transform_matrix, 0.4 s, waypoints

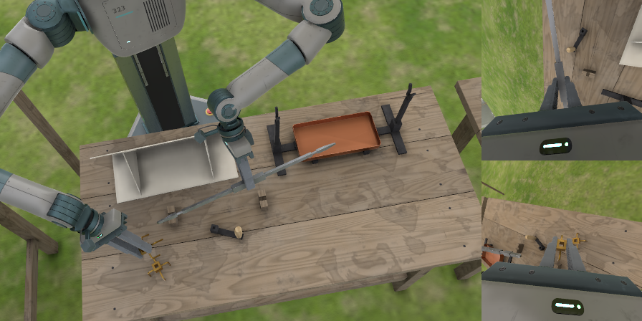R 683 -295 194, 42 42 -81, -10 -86 -50, 23. L 667 52 252, 48 -3 -88, -87 4 -48, 18. Base. Camera 1164 -158 1492, -41 16 -90, 46 88 -5
right matrix: 0.904 -0.104 0.415 0.683 -0.291 -0.862 0.416 -0.295 0.315 -0.496 -0.809 0.194; gripper: 0.023
left matrix: -0.052 -0.874 0.482 0.667 -0.999 0.045 -0.027 0.052 0.002 -0.483 -0.875 0.252; gripper: 0.018
base: 0.000 0.000 0.000

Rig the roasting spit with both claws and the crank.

right matrix: 0.712 -0.599 0.366 0.675 -0.681 -0.462 0.568 -0.299 -0.172 -0.654 -0.737 0.245; gripper: 0.013
left matrix: -0.018 -0.834 0.551 0.673 -1.000 0.012 -0.015 0.068 0.006 -0.551 -0.834 0.280; gripper: 0.000
base: 0.000 0.000 -0.001
